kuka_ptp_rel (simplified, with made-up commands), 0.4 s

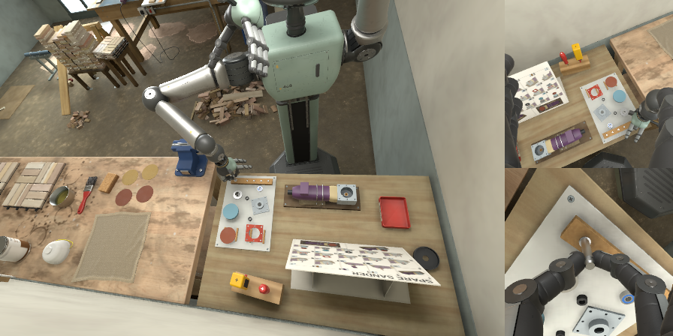R joints 110 81 -129 130 -72 -6 12, 332 -370 61, -4 5 -100, -57 82 7, 3, tips 0 -11 144, 23 90 139, 0 9 146, -23 90 139. L joints 163 -1 -82 80 -77 25 -120, 388 -188 707, 69 -38 -61, -58 -80 -15, 126, tips 0 76 145, 23 -74 147, 0 -74 147, -23 -74 147. Torso joints 793. Base. Camera 901 -93 1087, -50 -15 -85, 5 98 -21

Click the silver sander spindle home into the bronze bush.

R: PTP_REL {A1 2.88, A2 -0.88, A3 3.63, A4 3.83, A5 -4.62, A6 3.70, A7 5.42}
R: GRIP(0.0)
R: SET_index({index_x 0.0, index_y -6.1, index_z 3.1})
L: PTP_REL {A1 -0.05, A2 0.11, A3 0.00, A4 0.10, A5 0.01, A6 -0.03, A7 0.00}
